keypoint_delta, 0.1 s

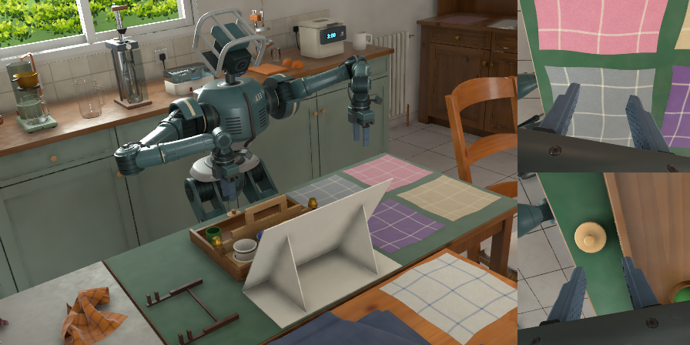R -174 802 1633, 0 100 0, 51 0 -86, 41. L 312 721 1834, 0 100 1, 34 1 -94, 54. Base. Camera 901, -4 41 91, 100 9 0

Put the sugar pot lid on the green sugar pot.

R504518517503500496499500504 L500500500 B500500500
